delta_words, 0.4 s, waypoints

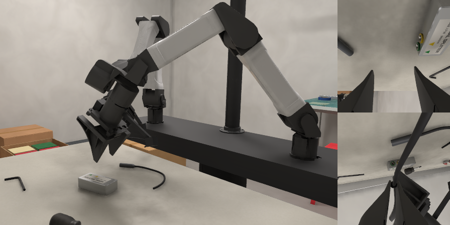R -144 215 852, -18 55 -81, 87 -31 -40, 9. L -163 240 756, -52 82 23, -43 -1 -90, 64. Camera 1100, 0 16 99, 100 -1 0

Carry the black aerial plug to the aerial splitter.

R right 0 close 9 L right 4 down 2 near 18 cw 2 close 3
